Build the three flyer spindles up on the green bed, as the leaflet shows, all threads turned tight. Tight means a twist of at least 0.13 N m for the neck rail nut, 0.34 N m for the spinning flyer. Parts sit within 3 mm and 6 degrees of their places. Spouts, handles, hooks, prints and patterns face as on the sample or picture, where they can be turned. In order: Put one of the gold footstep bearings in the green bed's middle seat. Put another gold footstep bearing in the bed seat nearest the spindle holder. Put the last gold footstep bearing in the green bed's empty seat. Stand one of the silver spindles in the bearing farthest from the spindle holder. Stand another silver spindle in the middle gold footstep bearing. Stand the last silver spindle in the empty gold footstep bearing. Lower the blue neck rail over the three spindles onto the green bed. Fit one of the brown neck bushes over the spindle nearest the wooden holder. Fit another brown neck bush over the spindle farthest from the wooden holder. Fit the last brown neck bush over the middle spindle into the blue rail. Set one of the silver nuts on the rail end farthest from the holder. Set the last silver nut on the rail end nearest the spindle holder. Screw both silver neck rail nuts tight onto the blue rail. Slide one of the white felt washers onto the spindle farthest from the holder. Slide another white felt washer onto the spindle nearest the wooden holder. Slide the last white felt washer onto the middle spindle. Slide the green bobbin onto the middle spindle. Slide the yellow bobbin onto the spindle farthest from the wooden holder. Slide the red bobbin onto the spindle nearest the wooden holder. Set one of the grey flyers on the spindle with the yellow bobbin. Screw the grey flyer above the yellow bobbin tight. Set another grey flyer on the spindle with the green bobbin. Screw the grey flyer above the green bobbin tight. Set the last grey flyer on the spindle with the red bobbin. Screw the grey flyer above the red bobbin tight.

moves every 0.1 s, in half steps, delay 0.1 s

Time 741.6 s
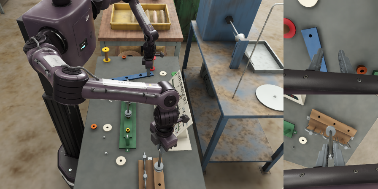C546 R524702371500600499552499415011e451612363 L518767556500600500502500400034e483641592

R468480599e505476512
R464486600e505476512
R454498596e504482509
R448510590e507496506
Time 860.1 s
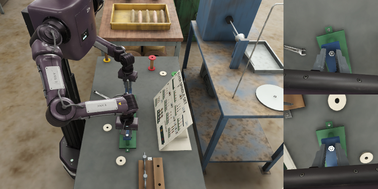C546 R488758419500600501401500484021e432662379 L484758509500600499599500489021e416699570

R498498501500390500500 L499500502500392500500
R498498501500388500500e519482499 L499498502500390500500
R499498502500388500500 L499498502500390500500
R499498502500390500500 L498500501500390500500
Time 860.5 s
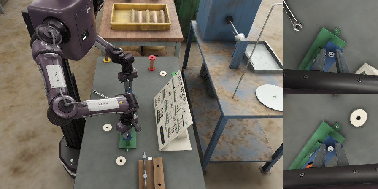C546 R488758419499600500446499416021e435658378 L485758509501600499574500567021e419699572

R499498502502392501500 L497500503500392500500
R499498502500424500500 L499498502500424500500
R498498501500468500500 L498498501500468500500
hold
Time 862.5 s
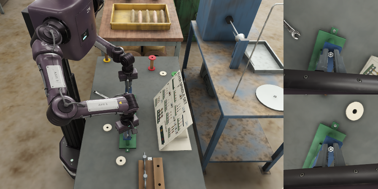C546 R488758419499600501406500465011e432661379 L485758510500600499600500508011e416699569

R501498502500600500500 L494500498498600499500
R501498502498602499500 L492500498500600500500
R503498503498602499500 L492500498500600500500e498500485
R503498503501600498500 L490500499499602502500
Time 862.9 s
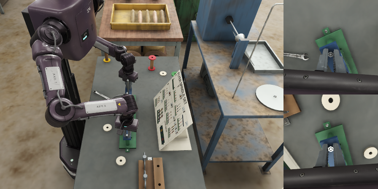C546 R487758419500600501408499539011e430664380 L485758510500600499578499437011e415700566

R504498501501600498500 L490500499499602502500
R504498501499602498500 L489500501501600502500
R506498502499602498500 L489500501501600502500
R506498500499600498500e500510506 L489500503501602502500
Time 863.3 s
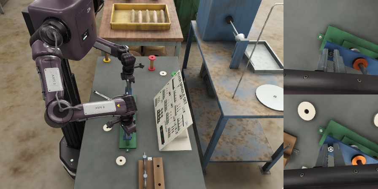C546 R487759419500600501452499588011e428667380 L486758509500600499522499403011e416700563

R506498500499600498500 L489500503501600502500
R507498498499602498500 L488500505501600502500
R507498498499602498500 L488500505501600502500
R505498497496602499500 L488500505503602503500
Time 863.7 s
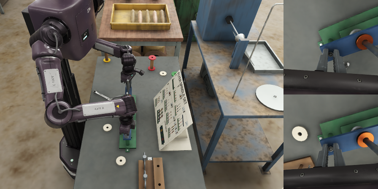C546 R487759419500600501525499597011e426669381 L486758509500600499449499414011e417701558

R505498495496600499500 L490500508504600501500
R505498495497570497500 L490500508504570501500
R505498495497530497500 L492500508503528503500
L492500508503506503500
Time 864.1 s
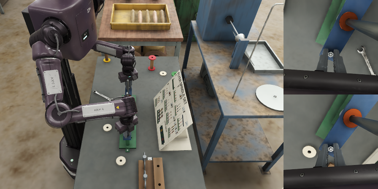C546 R487759420500600501581500558011e425673383 L485758509500600500406500467011e418702552

hold
R498498501500500500500 L498500501500500500500
hold
hold
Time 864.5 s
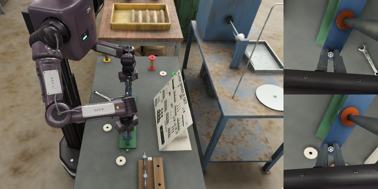C546 R487759420500600501582500557011e425673384 L485758509500600499405500469011e418702552

hold
hold
R498498501500500500500 L498500501500500500500
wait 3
R498498501500500500510 L498500501500500500510
hold
hold
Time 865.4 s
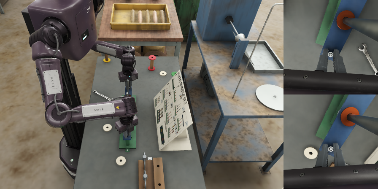C546 R487759420500600501582500557011e425673384 L485758509500600500405500469011e418702552

hold
hold
L499498502
R502498501499482498500 L499498504502480501500
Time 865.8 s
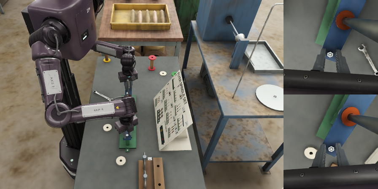C546 R487759419500600501582500557021e425673384 L485758509500600500405500469021e418702552

R505498497497440497500 L496500507503436503500
R505498497499404498500 L492500508501402502500
R502498501500392500500 L495500505500392500500
R499498502500390500500 L497500503501390498500
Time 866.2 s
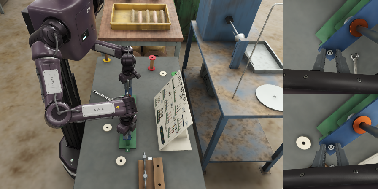C546 R488759419501600500534500594021e426670382 L484758509498600501442500419021e416701555

R499498502500390500500 L498498501500390500500
R499498502500390500500 L499498502498392499500
R498498501500388500500 L499500502500390500500
R499498502501388498500e512480493 L498500501500390500500
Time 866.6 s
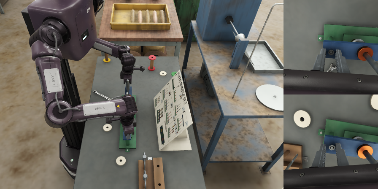C546 R488759419501600501453500588021e428667381 L484758509498600499522500402021e415700561

R498498501500390500500 L499500502501392498500
R499498502500390500500 L499498502501390498500
R499498502500390500500 L499498502500390500500
R499498502500390500500 L499500502500390500500
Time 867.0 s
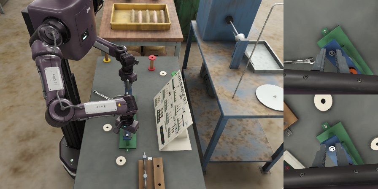C546 R488758419500600501403500524021e430664380 L484758509500600499587500451021e415699567

R498498501500390500500 L498500501500390500500
R498498501500400500500 L499500504500402500500
R499498502500430500500 L499500504498432499500
R499498502500454500500 L498498501501456498500
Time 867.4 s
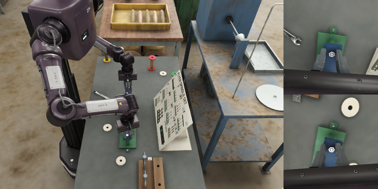C546 R488758419499600501410499455021e432662379 L484759510501600498598500518021e416698570

R498498501500462500500 L498498501500462500500
R498498501500464500500 L499500502500464500500
R498498501500464500500 L499500502500464500500
R499498502500452500500 L499498502500452500500
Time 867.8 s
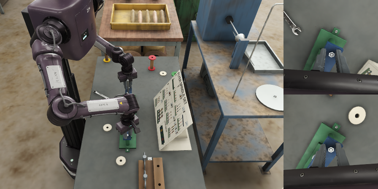C546 R488758418499600501427499432021e433661379 L484758510501600499589499546021e417699572

R499498502500424500500e513486497 L498498501500424500500
R499498502500402500500 L499500502500402500500
R499498502502392501500 L499500502500394500500
R499498502502406501500 L497500503500408500500
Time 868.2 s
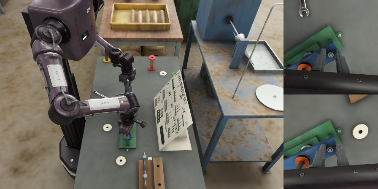C546 R488758419498600500476500403021e435659379 L484758510501600500550500587021e420699573

R498498499500450500500 L498498501501450498500
L498498501
hold
R498498501500500500479 L499500502498500499479
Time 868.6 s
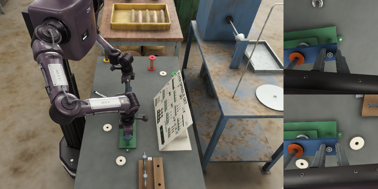C546 R488758418498600500509500400021e436657378 L484758510502600501519499598021e423699575

hold
hold
hold
hold
